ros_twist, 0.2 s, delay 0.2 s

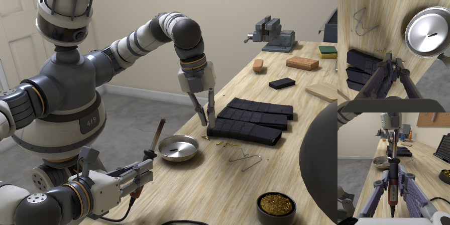R 470 -261 87, 14 97 -21, 99 -13 8, 20. L 499 9 82, 14 11 -98, -93 -32 -17, 9. Camera 853 -731 499, -48 76 -43, 86 50 -9

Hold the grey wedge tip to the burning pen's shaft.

right_twist: {linear: {x: 0.000, y: 0.061, z: 0.000}, angular: {x: 0.00, y: 0.00, z: -0.08}}
right_gripper: {position: 0.000}
left_twist: {linear: {x: -0.019, y: 0.066, z: 0.073}, angular: {x: -0.04, y: -0.63, z: 1.32}}
left_gripper: {position: 0.006}
